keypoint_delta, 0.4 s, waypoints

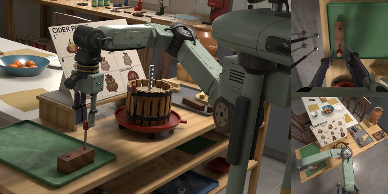R -140 508 1292, 0 100 0, -80 0 59, 32. Base. Camera 657, 2 31 95, 100 -8 0

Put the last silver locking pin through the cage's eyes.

R500506500474500519525500481
